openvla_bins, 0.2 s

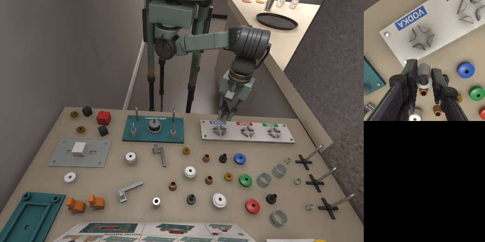R 151 -23 630, -8 69 72, 87 40 -28, 18. Base. Camera 571, 9 -68 -73

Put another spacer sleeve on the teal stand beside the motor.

92 108 126 128 128 128 27 128 128 128
